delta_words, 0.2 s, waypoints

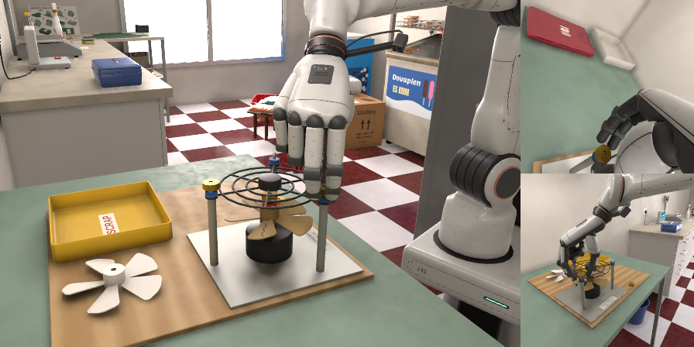R 102 280 655, 0 100 0, -26 0 -97, 30, tips 22 40 176, 34 91 178, 9 92 178, -14 59 85, -31 57 77. Base. Camera 1272, 0 37 93, 100 0 0

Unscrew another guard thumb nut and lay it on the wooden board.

R near 2 close 1t499500500i500500500m500500500r500498507l501499505 B500500500
